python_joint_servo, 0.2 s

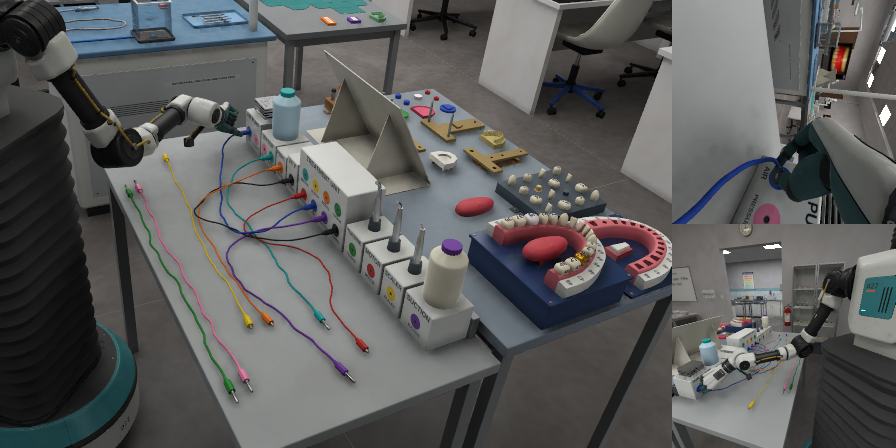R joints 11 19 81 22 -33 -67, 571 -405 51, 55 -55 -63, 71 70 0, 0, tips 17 39 123, 18 55 124, 7 45 63, -10 42 56, -22 42 51. Torso joints 430. Base. Camera -1160 -1137 1022, 80 18 -57, 28 -96 9
arm.servo_j([0.192, 0.340, 1.421, 0.382, -0.574, -1.172])
arm.gripper.move(0.000)
arm.move_thumb(0.017, 0.039, 0.123)
arm.move_index(0.018, 0.055, 0.124)
arm.move_middle(0.007, 0.045, 0.063)
arm.move_ring(-0.010, 0.042, 0.056)
arm.move_little(-0.022, 0.042, 0.051)
torso.move(0.430)
base.move(0.000, 0.000, 0.000)

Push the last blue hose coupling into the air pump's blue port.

arm.servo_j([0.214, 0.350, 1.389, 0.396, -0.556, -1.194])
arm.move_thumb(0.018, 0.063, 0.112)
arm.move_index(0.020, 0.032, 0.113)
arm.move_middle(0.007, 0.045, 0.062)
arm.move_ring(-0.010, 0.042, 0.057)
arm.move_little(-0.021, 0.041, 0.052)
